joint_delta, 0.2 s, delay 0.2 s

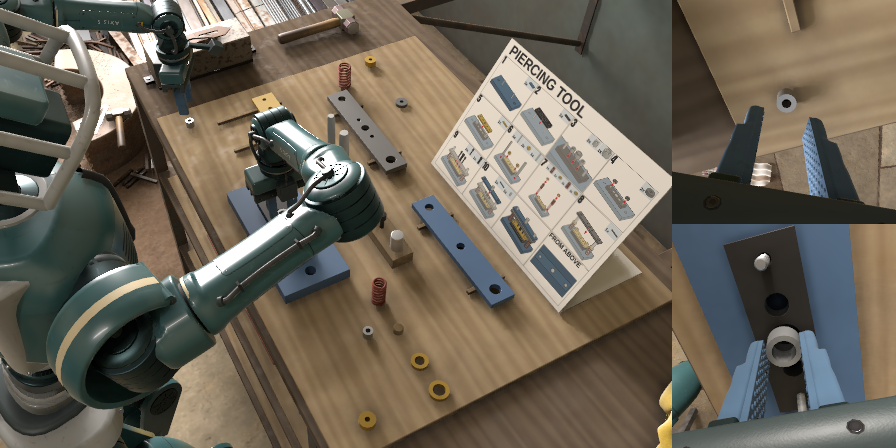R joints 106 12 -115 94 -75 68 1, 439 -8 84, 1 0 -100, 96 -26 1, 25. L joints 107 60 -120 89 -81 74 -20, 486 382 76, 0 0 -100, -71 -71 0, 32. Torso joints 427. Base. Camera -61 -720 1065, 43 48 -76, 74 -67 -1

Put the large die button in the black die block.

R496496496492503510494475 B500500500
